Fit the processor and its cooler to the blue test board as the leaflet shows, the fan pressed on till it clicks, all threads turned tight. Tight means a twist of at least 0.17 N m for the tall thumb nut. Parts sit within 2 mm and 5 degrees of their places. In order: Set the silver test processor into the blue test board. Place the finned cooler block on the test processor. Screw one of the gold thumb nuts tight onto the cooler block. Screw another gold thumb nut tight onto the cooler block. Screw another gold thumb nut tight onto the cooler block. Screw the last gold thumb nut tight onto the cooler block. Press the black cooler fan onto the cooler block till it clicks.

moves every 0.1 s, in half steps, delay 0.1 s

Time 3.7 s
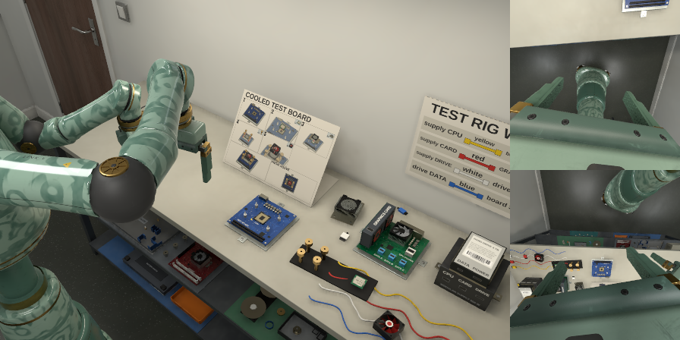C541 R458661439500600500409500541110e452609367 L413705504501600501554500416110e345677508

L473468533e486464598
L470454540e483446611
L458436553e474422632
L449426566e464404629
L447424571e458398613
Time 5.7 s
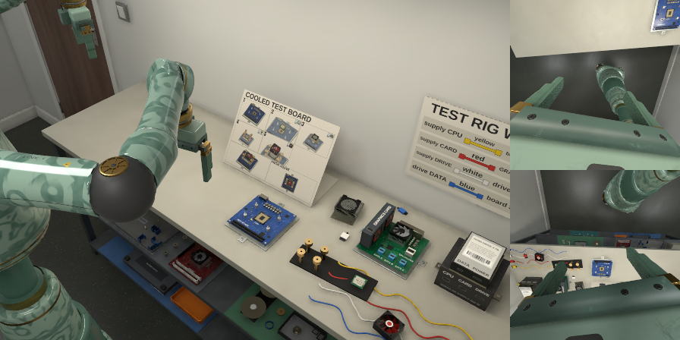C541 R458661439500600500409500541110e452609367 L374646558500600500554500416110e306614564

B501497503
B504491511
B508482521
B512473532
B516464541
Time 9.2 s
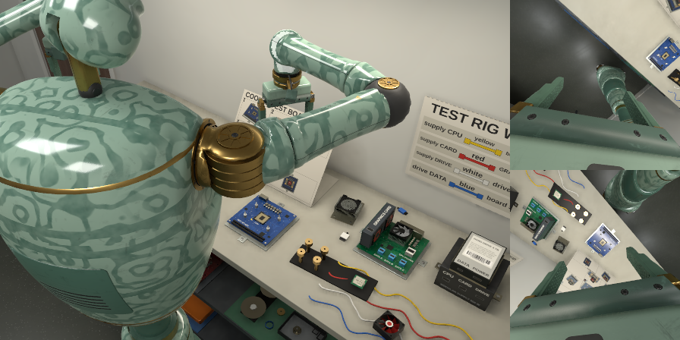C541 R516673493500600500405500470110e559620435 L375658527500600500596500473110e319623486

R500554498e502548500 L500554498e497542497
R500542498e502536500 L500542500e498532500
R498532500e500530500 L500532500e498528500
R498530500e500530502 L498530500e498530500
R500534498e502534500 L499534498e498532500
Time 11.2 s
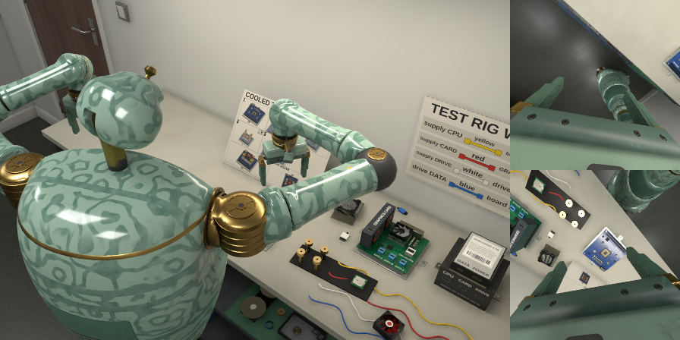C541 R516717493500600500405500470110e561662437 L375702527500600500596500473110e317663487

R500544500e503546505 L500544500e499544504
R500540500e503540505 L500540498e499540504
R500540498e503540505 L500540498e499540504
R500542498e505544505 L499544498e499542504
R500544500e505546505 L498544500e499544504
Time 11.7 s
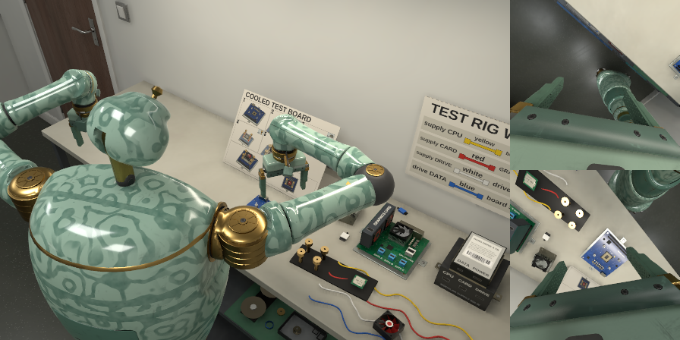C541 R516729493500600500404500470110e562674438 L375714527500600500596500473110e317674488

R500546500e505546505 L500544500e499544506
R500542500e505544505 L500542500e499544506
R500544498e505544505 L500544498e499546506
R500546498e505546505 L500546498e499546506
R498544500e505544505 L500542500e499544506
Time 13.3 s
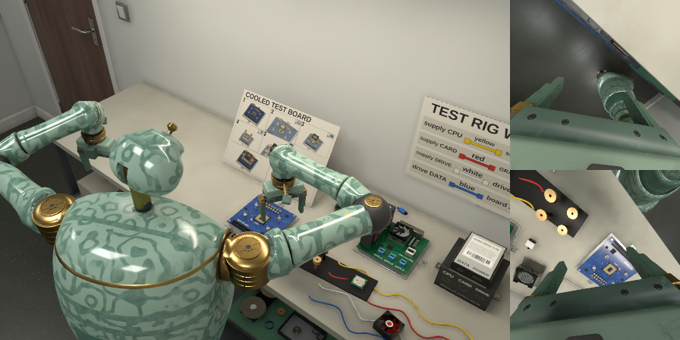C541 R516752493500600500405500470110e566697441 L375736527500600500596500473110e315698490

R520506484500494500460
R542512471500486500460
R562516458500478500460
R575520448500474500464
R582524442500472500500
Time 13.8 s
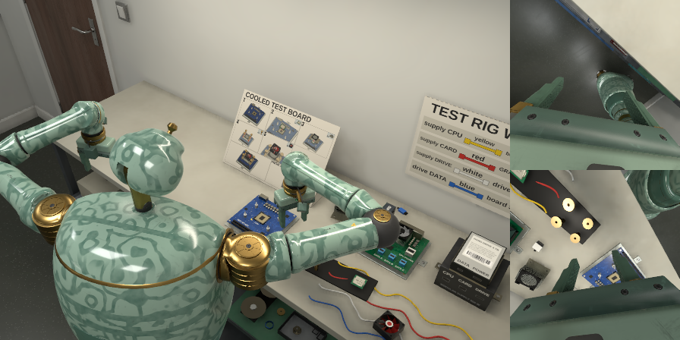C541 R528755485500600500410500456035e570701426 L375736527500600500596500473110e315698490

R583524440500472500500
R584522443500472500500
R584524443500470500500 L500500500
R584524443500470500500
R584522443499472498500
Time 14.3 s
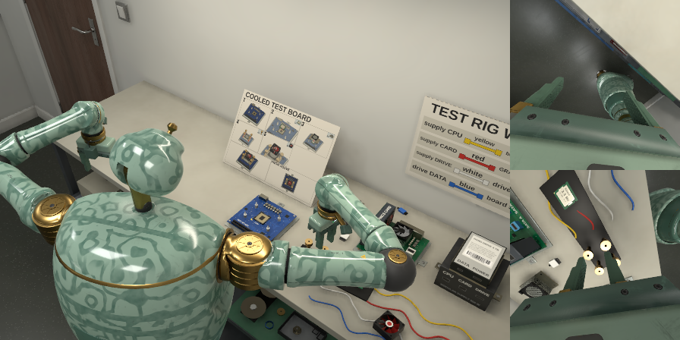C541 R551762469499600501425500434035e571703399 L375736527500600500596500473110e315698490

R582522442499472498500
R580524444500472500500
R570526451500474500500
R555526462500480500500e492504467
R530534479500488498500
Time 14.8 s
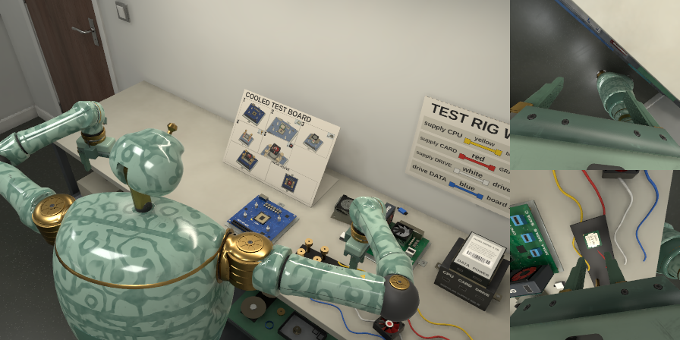C541 R571769456499600500443500418035e568702384 L375736527500600500596500473110e315698490

R510538492
R502524499
R500506500500500500500
R498500500
hold
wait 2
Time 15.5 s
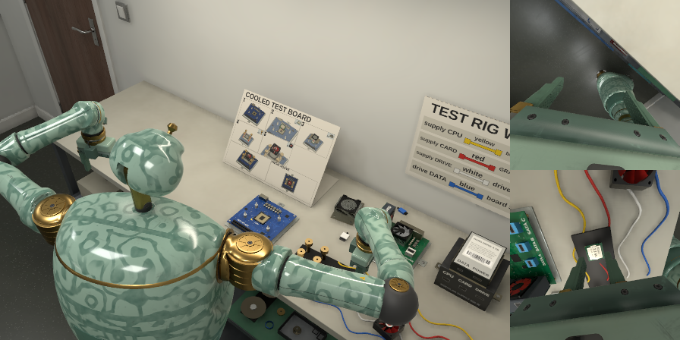C541 R572774455500600500444500417035e567703384 L375736527500600500596500473110e315698490

R500514500
R500530502
R498534501
R498530501
R498522500
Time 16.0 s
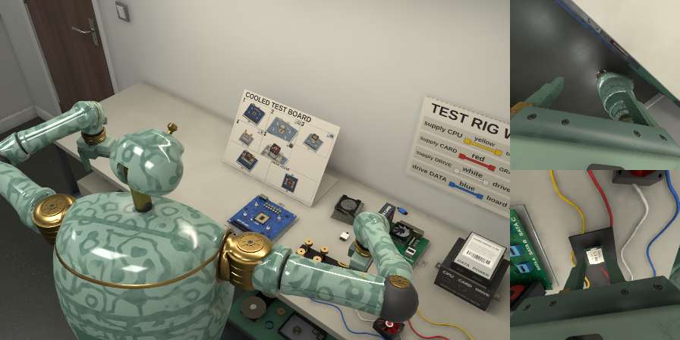C541 R572781455500600500444500417035e568703386 L375736527500600500596500473110e315698490

R500514500
hold
hold
R499500498500500500497
hold
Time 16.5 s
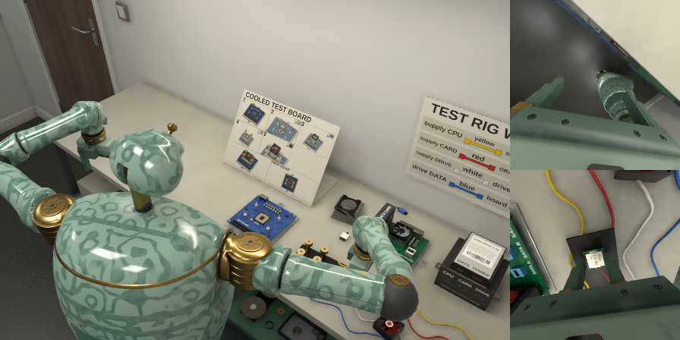C541 R572782455500600500444500417032e568703387 L375736527500600500596500473110e315698490

R500500500500500500497
R500500500
R500500500500500500497
hold
R500500500500500500497
R500500500500500500497
hold
R500500500500500500497
hold
R500496498
R500474500
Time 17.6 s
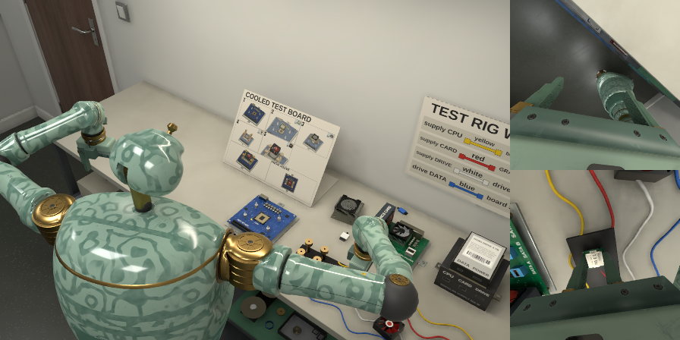C541 R572782455500600500444500417029e568703387 L375736527500600500596500473110e315698490

R498450501500498500500
R490436506500490500500
R482436516500478500500
R460458535498452500500
R439482555498428501500
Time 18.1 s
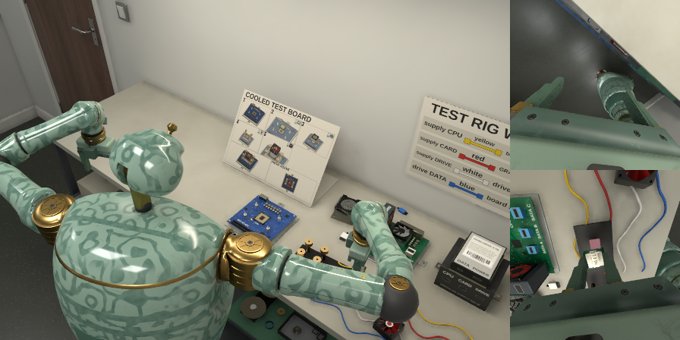C541 R567768459500600500462500408029e569702388 L375736527500600500596500473110e315698490

R428496567500412502500
R423500569501406502500
R421500569500404500500e511508589
R421498569500404500500e505502594
R421498569501404502500
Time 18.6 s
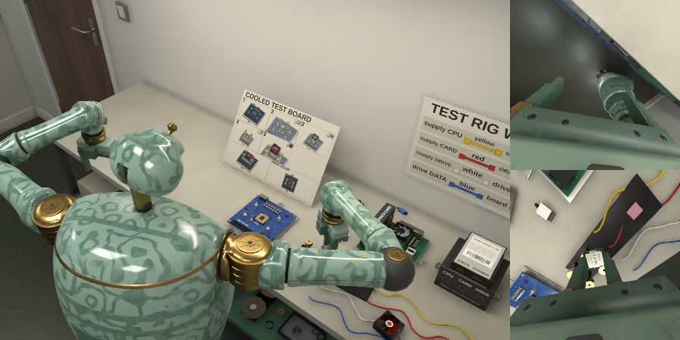C541 R547768478500600499546499411029e572704411 L375736527500600500596500473110e315698490

R421500571501404502500
R421500569501404502500
R421500569500406500500
R421500569502406500500
R423498569501404502500
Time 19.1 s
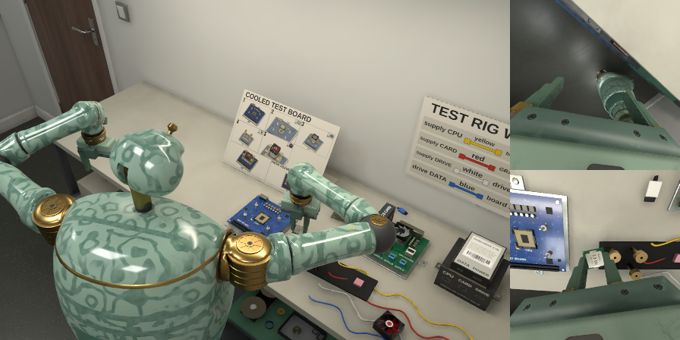C541 R525768497500600499598499482029e567708438 L375736527500600500596500473110e315698490

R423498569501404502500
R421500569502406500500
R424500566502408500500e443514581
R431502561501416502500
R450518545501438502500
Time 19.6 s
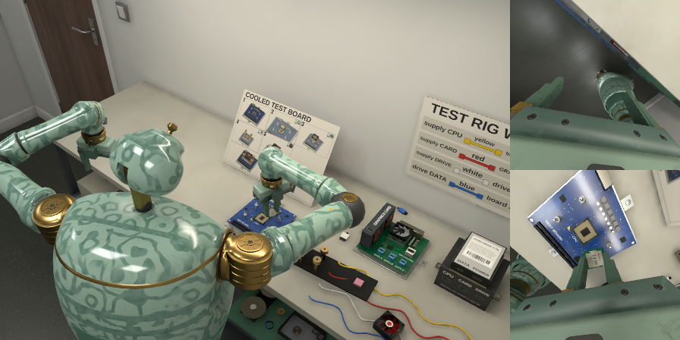C541 R505768516500600500577500564029e552712461 L375736527500600500596500473110e315698490

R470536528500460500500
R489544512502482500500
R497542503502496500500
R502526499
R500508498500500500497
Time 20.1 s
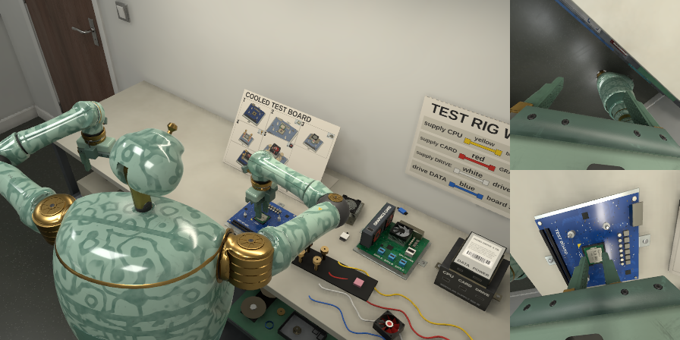C541 R501778519500600500563500577026e547719465 L375736527500600500596500473110e315698490

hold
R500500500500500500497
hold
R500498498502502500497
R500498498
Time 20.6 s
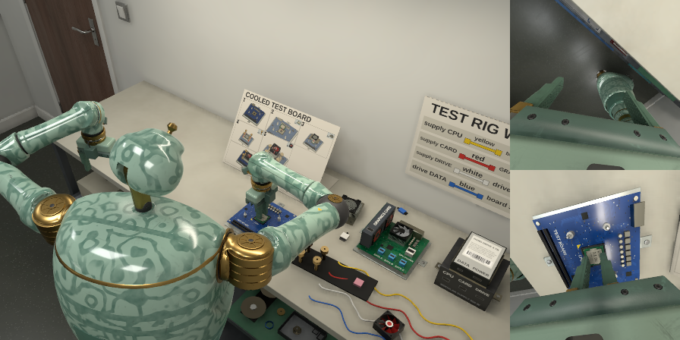C541 R501778519500600500564500577017e548720464 L375736527500600500596500473110e315698490

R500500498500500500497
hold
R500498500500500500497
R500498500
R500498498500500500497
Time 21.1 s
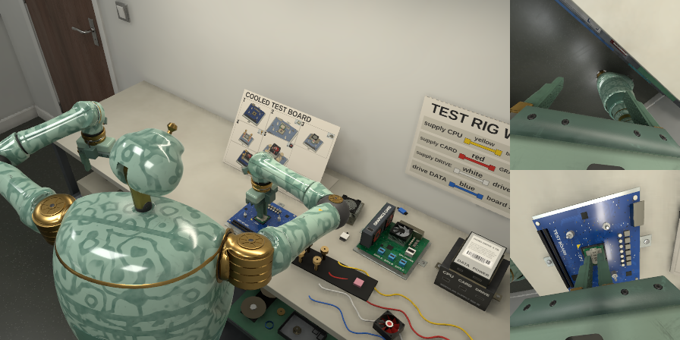C541 R501778519500600500564500577011e548720464 L375736527500600500596500473110e315698490

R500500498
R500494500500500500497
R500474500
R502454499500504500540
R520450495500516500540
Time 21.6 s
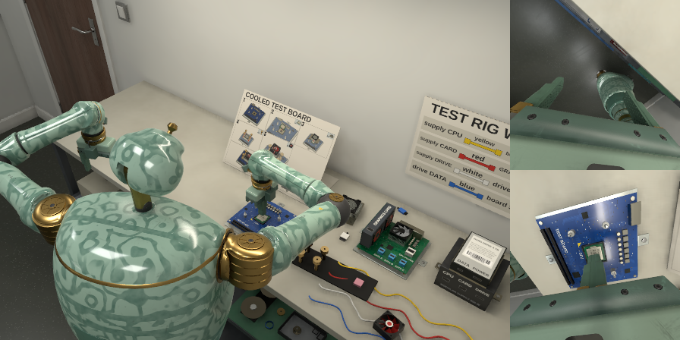C541 R501773519500600500565500576007e548717464 L375736527500600500596500473110e315698490

R540460487500532500540
R567478480500554500540
R589494475500570500540
R596500472500578500520
R599500473500578500500
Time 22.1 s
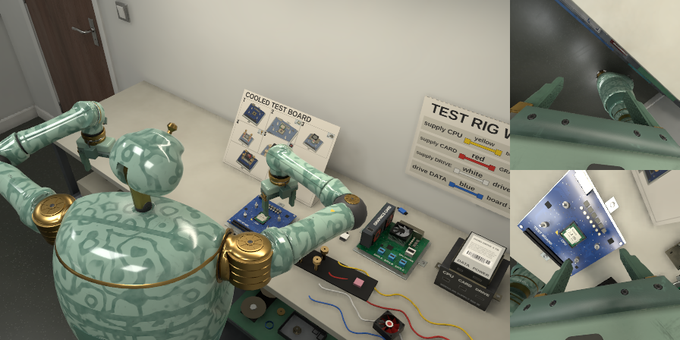C541 R520767514499600501594500533096e559711453 L375736527500600500596500473110e315698490

R600498479500576500500
R601498490499570498500
R602500505499560498500
R599500518500550500500
R595500534500540500500
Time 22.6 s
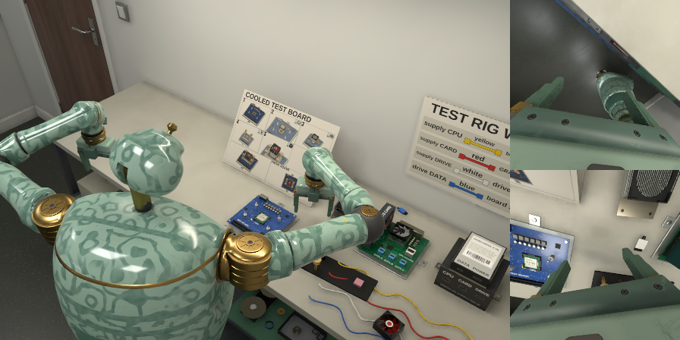C541 R547767513499600500596501472096e565709443 L375736527500600500596500473110e315698490

R592500545500530498500
R585500554500520498500
R580500559500514498500
R573500555500512498500
R559500545500510498500
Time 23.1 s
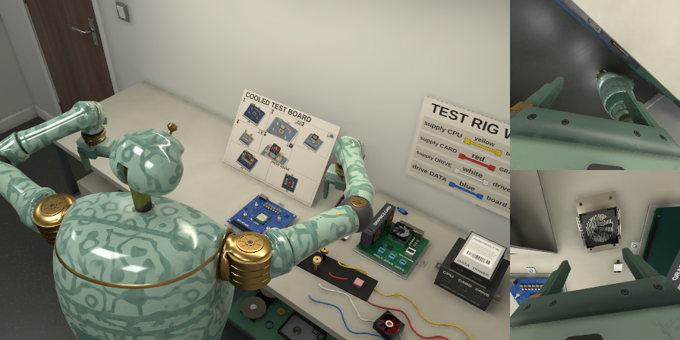C541 R570767527499600500588501453096e557710456 L375736527500600500596500473110e315698490

R538508530
R517516515503502497500
R507512506
R501504502500498498500
hold
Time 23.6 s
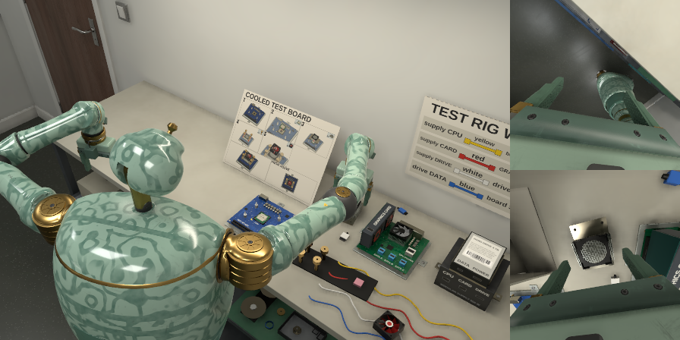C541 R576770531500600501587501450096e551711463 L375736527500600500596500473110e315698490

R498498500
hold
hold
hold
R500502500
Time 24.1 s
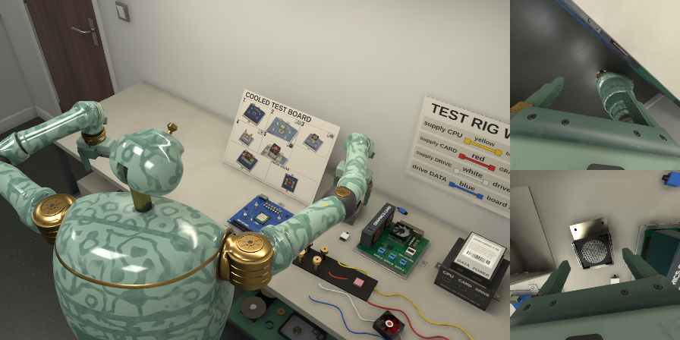C541 R576770531500600500587500450096e551711463 L375736527500600500596500473110e315698490

R500514500
R498530500
R498538500
R498538500
R498536500
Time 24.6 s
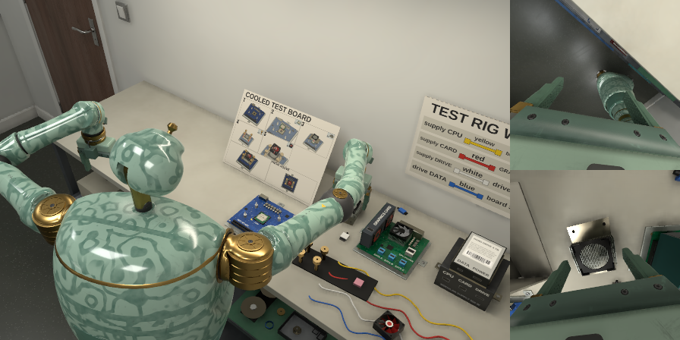C541 R576778531500600500587500450096e549715464 L375736527500600500596500473110e315698490

R500532500
R500518500
hold
hold
R500498500500500500492
hold
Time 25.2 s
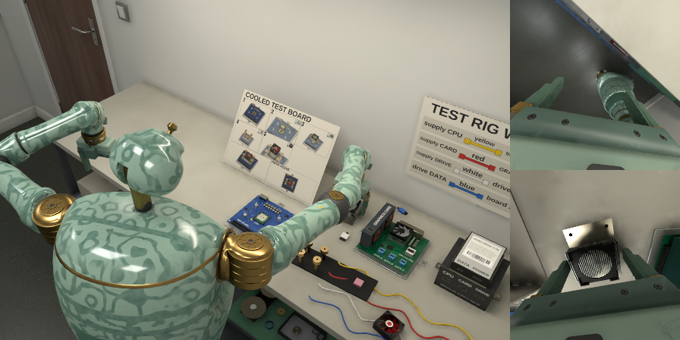C541 R576782532500600500587500450096e547717466 L375736527500600500596500473110e315698490

hold
R500498498500500500492
hold
R500500498500500500492
hold
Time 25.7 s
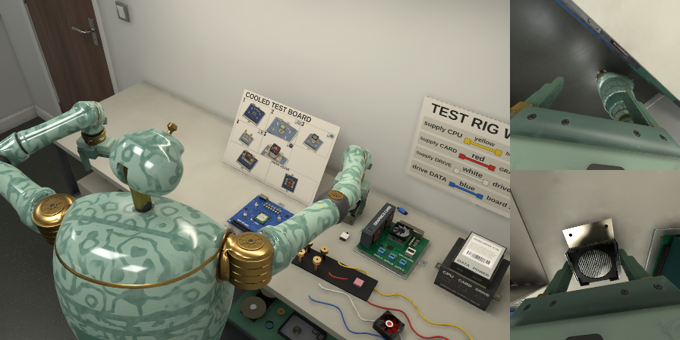C541 R576782532500600500587500451080e547717466 L375736527500600500596500473110e315698490

hold
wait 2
R500474500
R498446500e520468486
R493420494502504500500e533456475
R482412483502510500500
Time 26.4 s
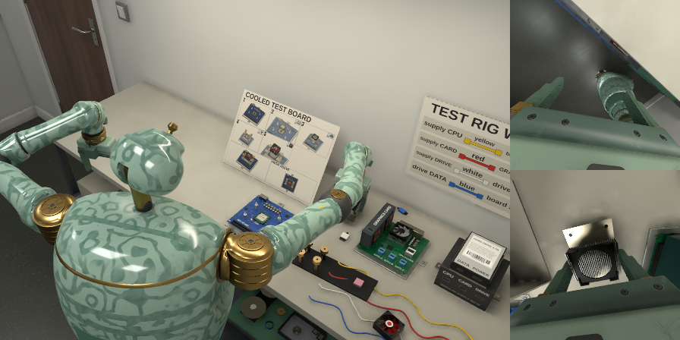C541 R576775532500600500587500450080e551711463 L375737527500600500596500473110e315698490

R457434467500522500500
R433468446500534502500
R417488434500542502500
R408494432500548502500
R399496442498554501500e520480460
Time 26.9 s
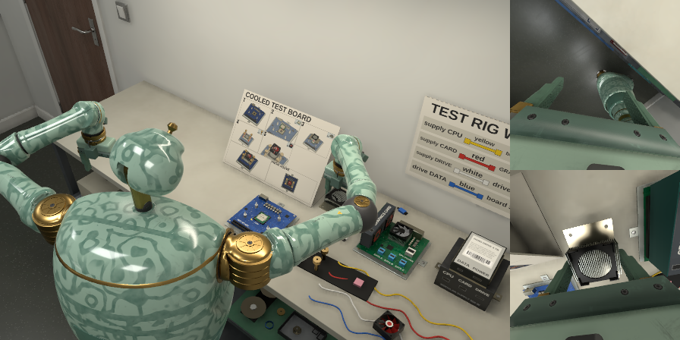C541 R560764519501600502569501428080e564706445 L375736527500600500596500473110e315698490

R394496455498562501500e508478483
R390496477500572502500e495482511
R386498494500580502500e483482535
R384498510500584502500e472480553
R383496523500584502500e461478567
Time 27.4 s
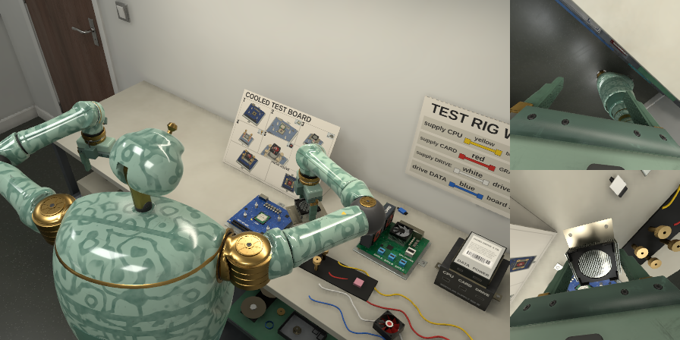C541 R531764512500600501511501401080e562701449 L375736527500600500596500473110e315698490

R388496528500584500500e452476570
R392496527500582500500e446474569
R410504521502570500500
R433514514502552500500
R463528507500528502500
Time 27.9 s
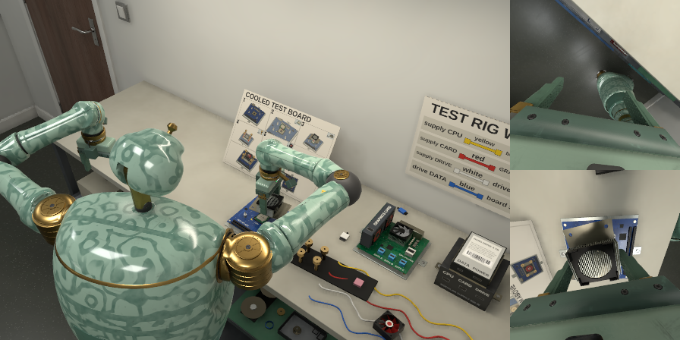C541 R504765519501600501443501418080e549696465 L375737527500600500596500473110e315698490

R487538503500510502500
R498526500
hold
hold
R500498498
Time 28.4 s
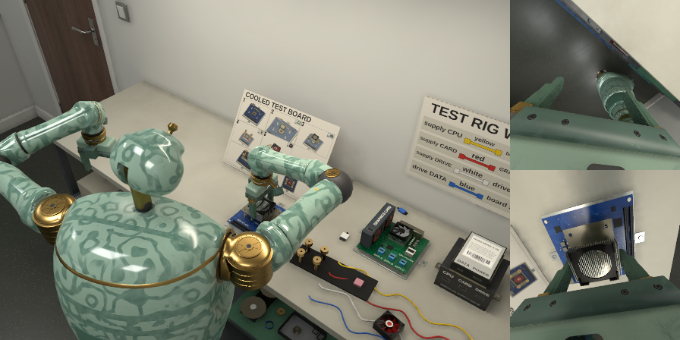C541 R501771520500600500436500423080e548699467 L375736527500600500596500473110e315698490

hold
R500500498
R500504498
R500508498
R500508498
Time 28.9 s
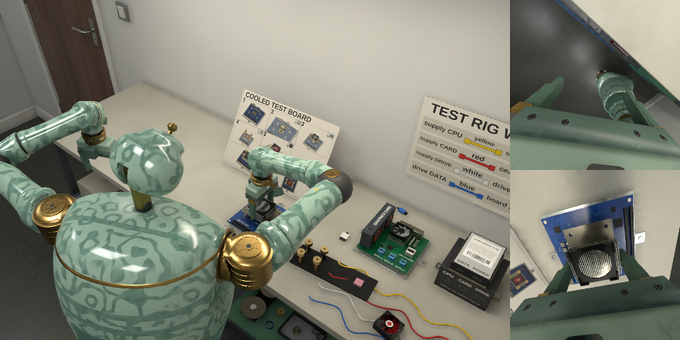C541 R501773519500600500436500423080e548700467 L375736527500600500596500473110e315698490

R500510498
R499514498
R498512500
R500504500
hold
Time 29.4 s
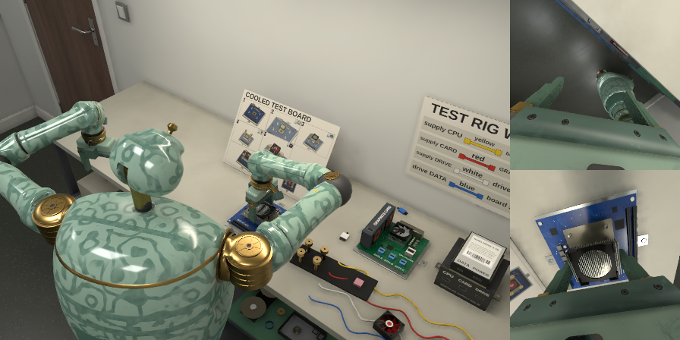C541 R500776519499600501436500423080e548702467 L375736527500600500596500473110e315698490

hold
R500500498500500500514
hold
hold
hold
R500496500
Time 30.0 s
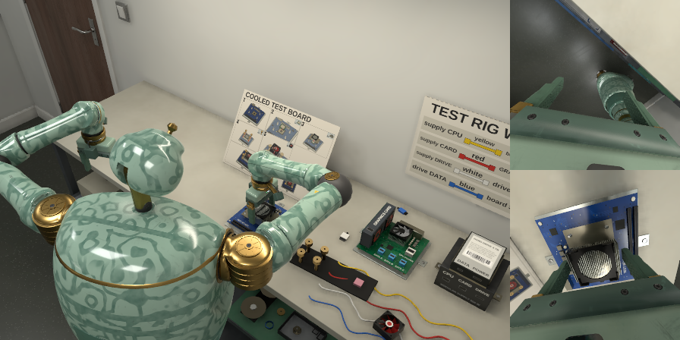C541 R501776519499600501436500423094e548702467 L375736527500600500596500473110e315698490

R500478500
R500458500
R500448498500498500500
R503446495500488500492
R517462482500460500500
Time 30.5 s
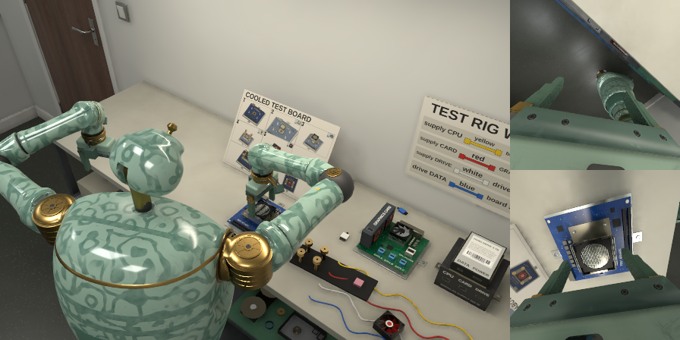C541 R501766519500600501439500421091e549697466 L375736527500600500596500473110e315698490

R532484469500428500500
R543496459500406500492
R548498456500394500500
R548500456500390498492
R548500454500390498500
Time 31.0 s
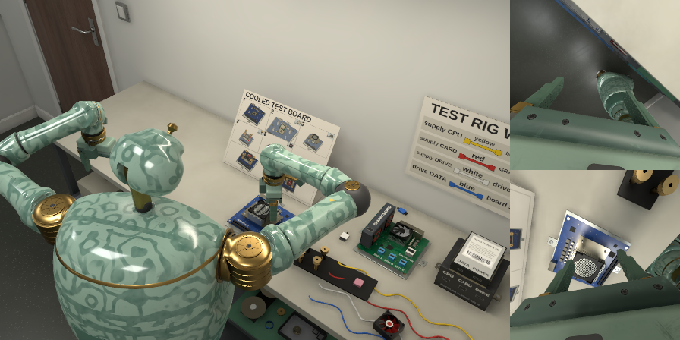C541 R512764509499600501521501402070e559701453 L375736527500600500596500473110e315698490

R548500454498390500492
R550500455498390500500e528514445
R550500455500390500492e527510441
R548500456500388500500
R548500454500388500492
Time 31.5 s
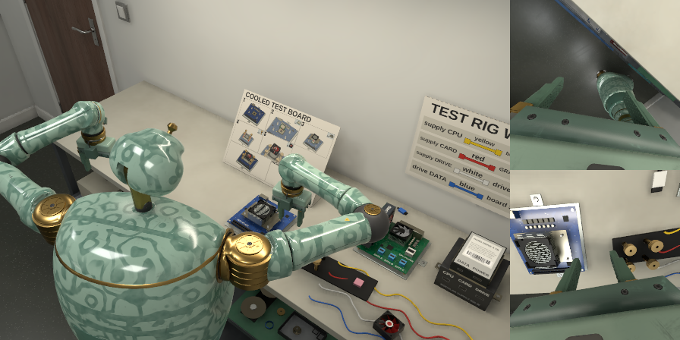C541 R526764497500600501595501469054e567706437 L375736527500600500596500473110e315698490

R548498454500390500500
R546500458500396500492
R540502463500406500500
R527514474500436500500
R514524487500468500500
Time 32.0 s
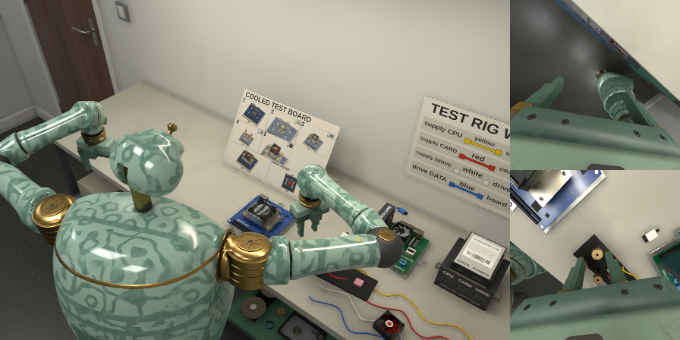C541 R537765486499600501585500552038e571708422 L375736527500600500596500473110e315698490

R503518495
R500506498
hold
hold
R500516500
R500532500500500498500
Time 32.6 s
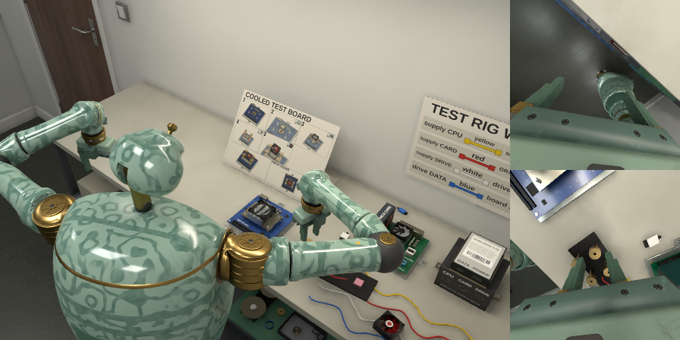C541 R537768486499600501583500556038e571710421 L375736527500600500596500473110e315698490

R500536500
R500532500
R498520500
hold
hold
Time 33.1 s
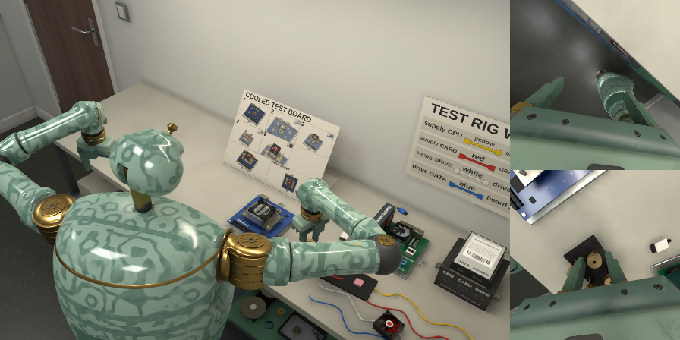C541 R537776486500600501583499556038e571712422 L375736527500600500596500473110e315698490

R500498498500500500493
hold
R500500500500500500493
hold
R498498500500500500493
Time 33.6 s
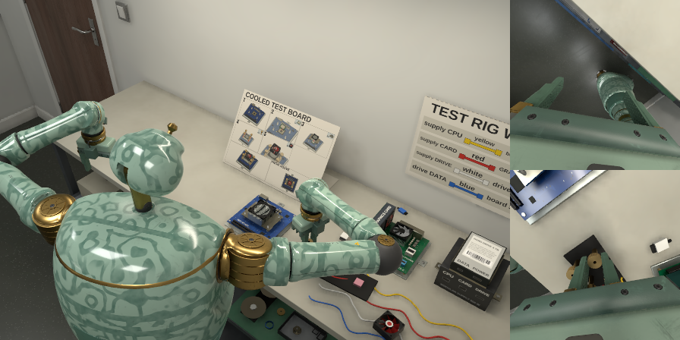C541 R537776486500600501583499556024e571712422 L375736527500600500596500473110e315698490

R499498498
hold
hold
R500500500500500500493
R500500500500500500504
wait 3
R500478498
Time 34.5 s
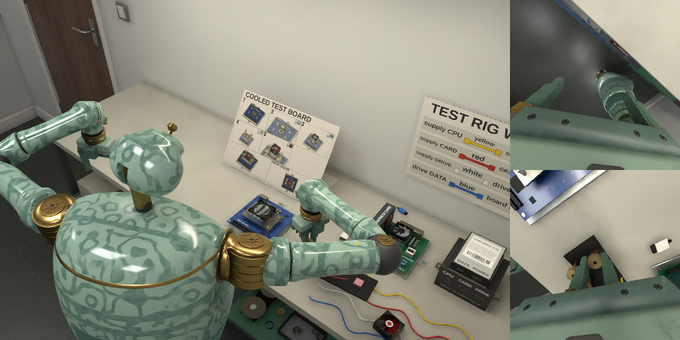C541 R537776486500600501583499556022e571712422 L375736527500600500596500473110e315698490

R500454500
R498432501500498500500
R494422509
R478436530498492500500e494476542
R462460552498484500500e484484572
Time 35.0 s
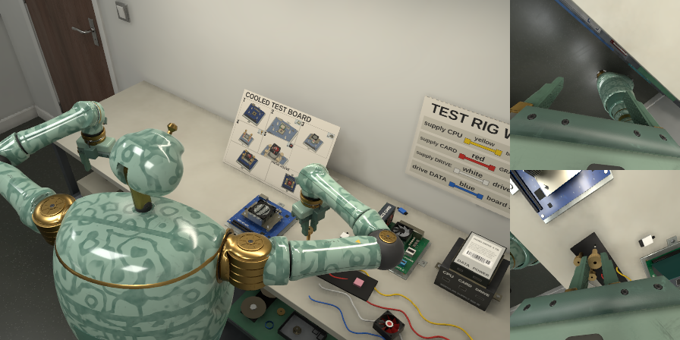C541 R535760489500600501581499559022e570707425 L375736527500600500596500473110e315698490

R449482572500480500500
R442496583500478500500
R438500585500476500500
R440502584502476500500
R450510568502482500500
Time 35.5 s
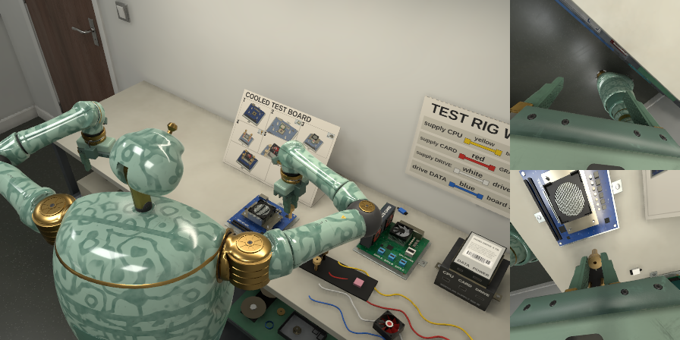C541 R520757510500600500567500574022e560708451 L375737527500600500596500473110e315698490

R463522549502486500500
R481534526
R494540509
R500528500
hold
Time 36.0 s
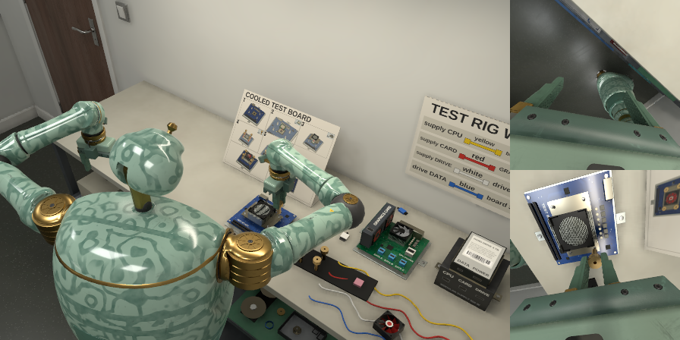C541 R515765517500600500562500578022e555713457 L375736527500600500596500473110e315698490

hold
hold
R502504499
R502506499
R500508498
R500508498
